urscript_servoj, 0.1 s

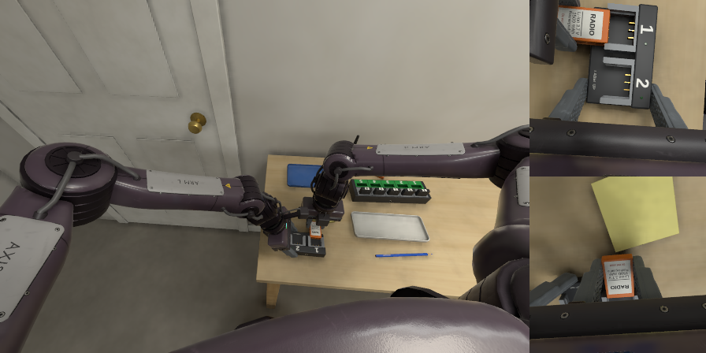R joints 80 60 -107 111 -66 -14 159, 392 -263 32, 1 0 -100, -35 -94 -1, 34. L joints 86 -5 -124 83 -29 10 70, 362 -178 19, -16 -44 -88, -93 35 0, 69. Torso joints 765. Base. Camera 129 -23 670, 60 -17 -78, -27 -96 0
servoj([1.3896, 1.0522, -1.8761, 1.9359, -1.1538, -0.2523, 2.7772]) # right
rq_move(176) # right
servoj([1.4988, -0.0819, -2.1702, 1.4447, -0.5127, 0.1713, 1.2243]) # left
rq_move(94) # left
set_torso([0.765])
set_base([0.000, 0.000, 0.0000])

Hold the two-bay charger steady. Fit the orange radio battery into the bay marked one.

servoj([1.3820, 1.0592, -1.8768, 1.9588, -1.1533, -0.2655, 2.7908]) # right
rq_move(199) # right
servoj([1.4981, -0.0822, -2.1712, 1.4455, -0.5109, 0.1660, 1.2234]) # left
rq_move(117) # left
set_base([0.000, 0.000, -0.0001])
